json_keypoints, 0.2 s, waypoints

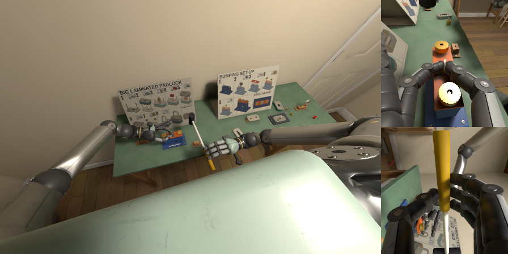R 291 -157 1027, -4 100 1, -7 -1 100, 12, tips 0 -16 144, 23 15 146, 0 14 147, -23 13 146. L 484 -6 953, -17 -94 -30, -98 19 -3, 0, tips 0 8 144, 23 -87 141, 0 -6 146, -23 -86 142. Base. Head -16 58. Camera 120 -21 1600, 50 -15 -85, -28 -96 0
{"right": {"points": [295.9, -277.2, 1026.5, 292.3, -157.2, 1011.5, 290.1, -157.5, 1043.4], "thumb": [0.0, -15.8, 144.3], "index": [23.0, 14.6, 146.4], "middle": [0.0, 13.9, 146.5], "ring": [-23.0, 13.1, 146.1]}, "left": {"points": [504.7, 107.0, 989.3, 474.6, -3.8, 952.9, 494.2, -7.5, 953.5], "thumb": [0.0, 7.5, 144.0], "index": [23.0, -87.2, 141.2], "middle": [0.0, -5.6, 145.7], "ring": [-23.0, -86.3, 141.6]}, "base": [0.0, 0.0, 0.000], "head": [-0.286, 1.021]}

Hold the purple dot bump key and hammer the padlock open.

{"right": {"points": [279.1, -201.9, 1028.8, 275.0, -81.9, 1019.6, 273.5, -82.1, 1039.5], "thumb": [0.0, 5.2, 133.9], "index": [23.0, 0.7, 140.7], "middle": [0.0, 1.2, 141.6], "ring": [-23.0, 2.6, 142.0]}, "left": {"points": [504.0, 107.8, 989.4, 475.1, -3.3, 952.9, 494.8, -6.8, 953.6], "thumb": [0.0, -12.3, 132.8], "index": [23.0, -90.3, 138.7], "middle": [0.0, 24.1, 125.8], "ring": [-23.0, -86.0, 141.8]}, "base": [0.2, 0.0, 0.000], "head": [-0.284, 1.019]}
